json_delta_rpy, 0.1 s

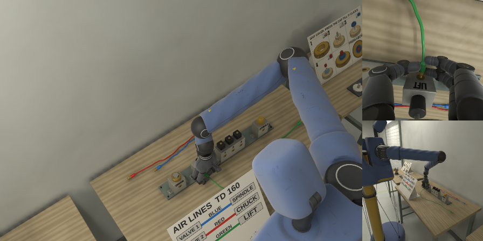R 639 -161 46, 0 0 -100, -8 100 0, 6, tips 0 -15 157, 15 12 160, -15 15 161. Base. Camera -131 388 1675, 54 -31 -78, -60 -80 -9

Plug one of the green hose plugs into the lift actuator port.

{"arm": {"position": {"x": 2.6, "y": -0.3, "z": 0.1}, "grip": 0.00}}
